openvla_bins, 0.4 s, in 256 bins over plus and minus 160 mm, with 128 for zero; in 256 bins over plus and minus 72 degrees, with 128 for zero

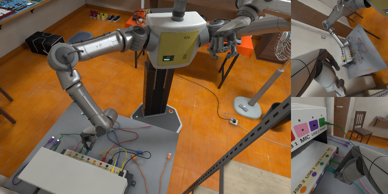R -309 276 880, -10 92 38, -96 -18 20, 0, tips 17 43 134, 18 60 135, 7 49 67, -11 47 60. L 300 -151 629, 6 95 32, 100 -8 5, 16, tips 16 -28 122, 17 -74 124, 7 -47 80, -11 -44 72. Base. Camera 923, 4 -65 -76

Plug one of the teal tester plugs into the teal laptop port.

127 129 127 127 129 127 0 127 125 129 127 131 129 128 128 130 128 127 129 128 128 128 128 128 128 40 128 128 128 128 128 128 128 128 128 128 128 128 128 128 128
